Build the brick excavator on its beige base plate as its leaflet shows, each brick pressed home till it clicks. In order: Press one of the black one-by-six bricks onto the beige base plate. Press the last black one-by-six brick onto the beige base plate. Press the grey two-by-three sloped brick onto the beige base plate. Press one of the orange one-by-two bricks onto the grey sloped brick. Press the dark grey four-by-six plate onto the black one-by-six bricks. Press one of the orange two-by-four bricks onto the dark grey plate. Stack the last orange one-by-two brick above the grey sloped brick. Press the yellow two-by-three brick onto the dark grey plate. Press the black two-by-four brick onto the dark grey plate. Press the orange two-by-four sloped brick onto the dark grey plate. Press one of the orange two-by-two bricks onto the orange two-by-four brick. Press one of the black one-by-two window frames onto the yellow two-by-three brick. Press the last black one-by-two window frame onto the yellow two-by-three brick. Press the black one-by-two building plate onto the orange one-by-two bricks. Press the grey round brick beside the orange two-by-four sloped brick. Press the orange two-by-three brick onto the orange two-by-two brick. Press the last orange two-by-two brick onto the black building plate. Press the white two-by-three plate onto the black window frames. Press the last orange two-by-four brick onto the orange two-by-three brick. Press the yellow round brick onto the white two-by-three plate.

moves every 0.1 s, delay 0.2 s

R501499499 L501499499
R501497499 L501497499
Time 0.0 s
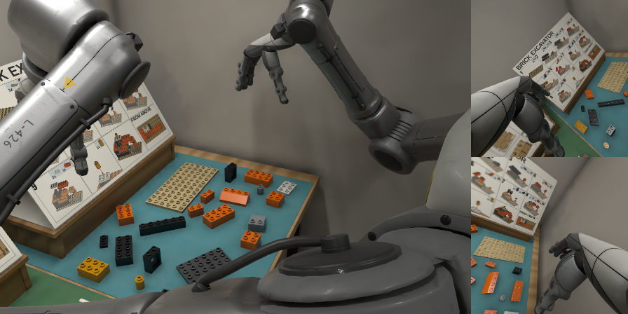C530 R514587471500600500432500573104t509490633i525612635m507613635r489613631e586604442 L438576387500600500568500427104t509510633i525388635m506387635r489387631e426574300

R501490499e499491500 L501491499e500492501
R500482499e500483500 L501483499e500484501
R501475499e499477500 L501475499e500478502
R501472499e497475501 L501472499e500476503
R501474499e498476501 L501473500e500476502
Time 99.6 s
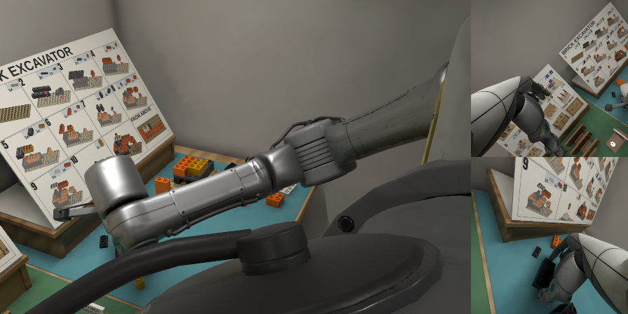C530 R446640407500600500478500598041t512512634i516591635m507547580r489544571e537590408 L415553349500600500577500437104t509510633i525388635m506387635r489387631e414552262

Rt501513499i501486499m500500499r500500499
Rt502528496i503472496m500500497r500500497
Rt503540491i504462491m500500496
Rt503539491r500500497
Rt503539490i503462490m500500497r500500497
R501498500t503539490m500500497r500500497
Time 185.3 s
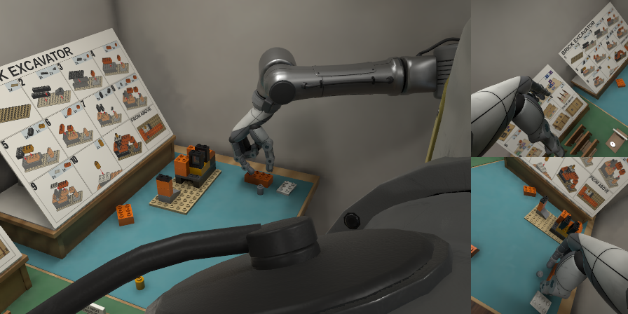C530 R514630458534593485414537535011t515529633i517566633m507547579r489543570e605565436 L416553350500600500577500437104t509510633i525388635m506387635r489387631e414552262

R501504499i500503501
hold
hold
hold
hold
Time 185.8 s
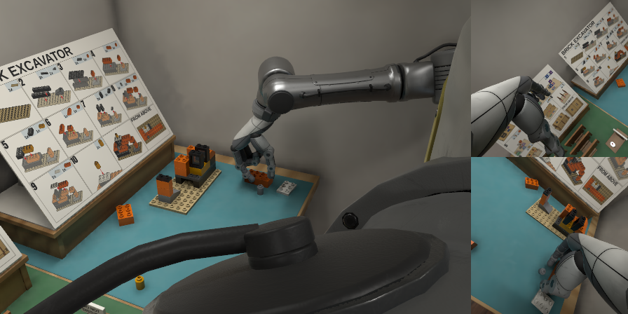C530 R514633458534593485414537535019t515526634i516575636m507547580r489543571e604566435 L416553350500600500577500437104t509510633i525388635m506387635r489387631e414552262

R500499499
R499499498
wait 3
R500505499t501503500i500496500
R499511499t501504500i500495500
R499512498501500499500t501504500i500495500
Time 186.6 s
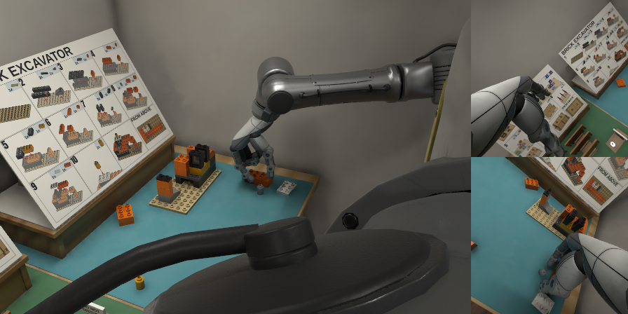C530 R514634458534593485414537535019t515526634i516575636m507547580r489543571e604567435 L416553350500600500577500437104t509510633i525388635m506387635r489387631e414552262

R500510498t501504501i500495500
R501507499i500495500
R501504499t500503500i500494500
R501502499t501505500i501494500
Rt501506500i501494500
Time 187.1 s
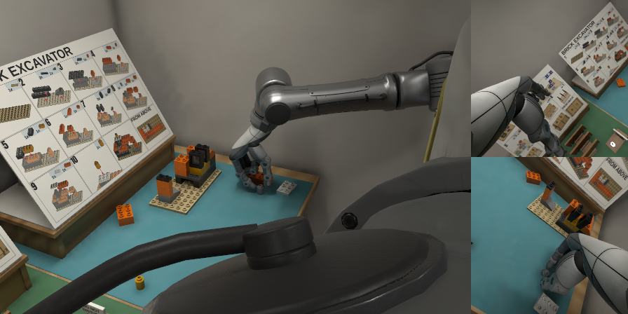C530 R514639458535593486414538535009t515532635i517567636m507547580r489543571e602569434 L416553350500600500577500437104t509510633i525388635m506387635r489387631e414552262

R500499499i501494500
Rt500505498i500494498m499500499r500500499
Rt501510496i502488495m500500497r500500497
Rt502516494i503484493m500500496
Rt501516495r500500497
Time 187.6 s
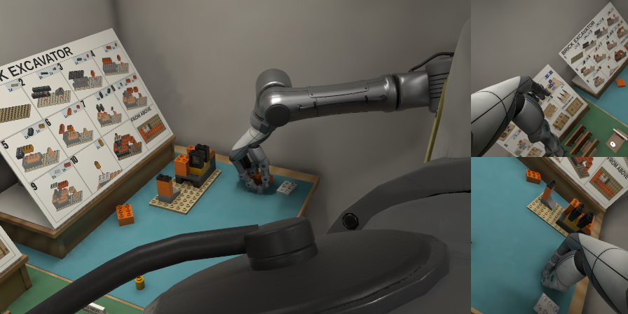C530 R514640458535593486414538535004t516534635i517562636m507547580r489543571e602570434 L416553350500600500577500437104t509510633i525388635m506387635r489387631e414552262

Rt501516495m500500497r500500497
R500498499t501516495m500500497r500500497
R500493499t501511497i501491497m500500497r500500497
R500486499t500507498i500495498m500500497r500501497
R499478500m500500497r500501497
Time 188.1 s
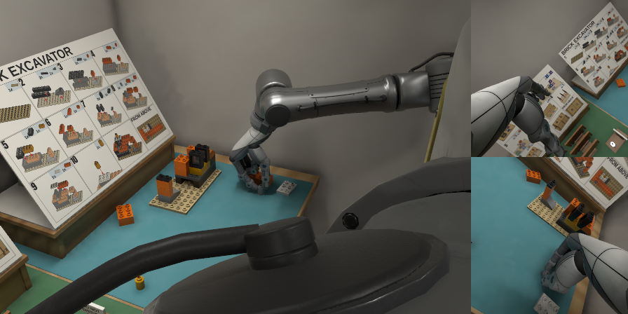C530 R514640458535593486414538535002t516535634i518561635m507547575r489543566e602569434 L416553350500600500577500437104t509510633i525388635m506387635r489387631e414552262

R495471501t501507498i501494498m500500497
R486465505t501507498i501493498m500501497r500501498
R478462509
R470465512
R464471514
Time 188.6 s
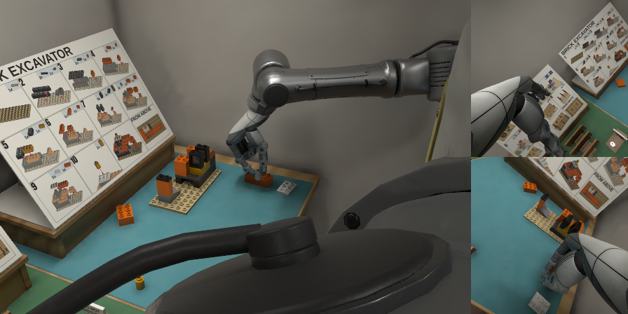C530 R510626460535593486414537535003t516535634i517562635m507548570r489545562e598563438 L416553350500600500577500437104t509510633i525388635m506387635r489387631e414552262

R461478516
R459483517t501509498i502491497r500501500
R457487517t501510498i502490497m500500499
R456491517t501512497i502488496r500501499
R456497518502500500500t501513496i501487495
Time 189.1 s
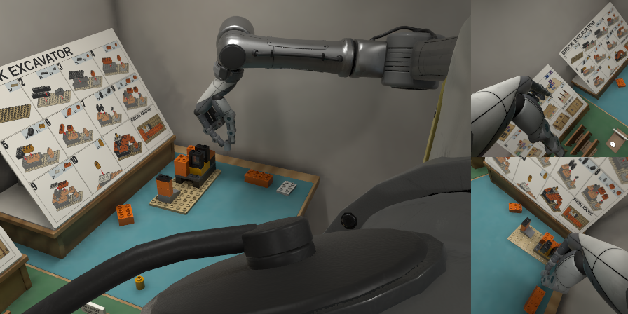C530 R489613469535592485415538535003t516535634i518562635m507548570r489546561e574559440 L415553350500600500577500437104t509510633i525388635m506387635r489387631e414552262

R458502517t502515495i502486495m500501499
R470510512t502516495i503485495
R484517506t502515495
R495517503t501515495i502485494
R500513501t501515495
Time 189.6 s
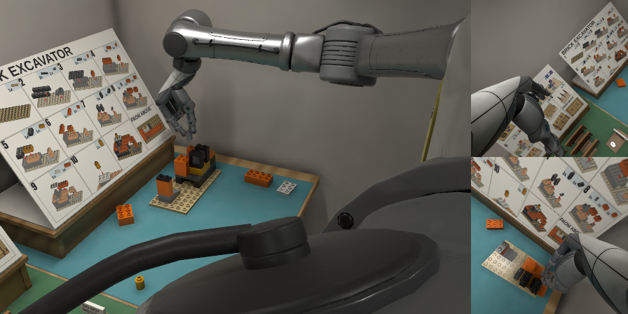C530 R469615478536592485415539535003t516536634i518561636m507549568r489546560e550557434 L415554350500600500577500437104t509510633i525388635m506387635r489387631e414552262

R502507499t501512496i501487495
Rt501507498i501492497
Rt501506498i501494498
Rm500499501r500500501
hold
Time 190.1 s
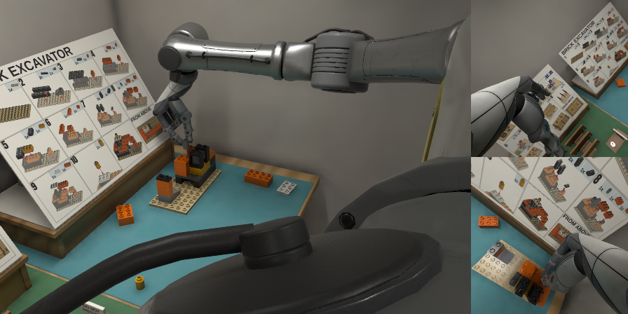C530 R468620479536592487415538536003t516536634i517561635m507549568r489546560e549559434 L415553350500600500577500437104t509510633i525388635m506387635r489387631e414552262

hold
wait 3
R502498499
hold
hold
hold
